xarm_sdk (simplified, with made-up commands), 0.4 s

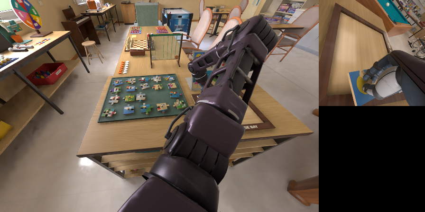R 88 -618 73, 0 0 -100, -100 -4 0, 5, tips 12 28 104, 21 44 106, 5 47 105, -8 35 51, -18 34 46. Base. Head -60 48. Camera 89 -72 509, 34 -58 -74, -87 -50 0
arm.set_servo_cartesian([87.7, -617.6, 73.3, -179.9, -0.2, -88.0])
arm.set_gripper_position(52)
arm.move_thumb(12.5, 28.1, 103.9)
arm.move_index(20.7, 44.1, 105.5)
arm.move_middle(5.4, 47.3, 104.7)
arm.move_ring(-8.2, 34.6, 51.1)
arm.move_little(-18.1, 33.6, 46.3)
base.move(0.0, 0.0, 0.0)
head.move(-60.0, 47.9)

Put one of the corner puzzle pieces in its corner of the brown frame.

arm.set_servo_cartesian([64.6, -624.3, 69.2, -179.8, -0.2, -103.3])
arm.set_gripper_position(0)
arm.move_thumb(13.3, 31.8, 103.6)
arm.move_index(19.5, 41.8, 105.0)
arm.move_middle(5.3, 45.2, 103.4)
arm.move_ring(-8.2, 34.7, 51.0)
arm.move_little(-18.0, 33.6, 45.9)
base.move(-0.1, -0.3, 0.0)
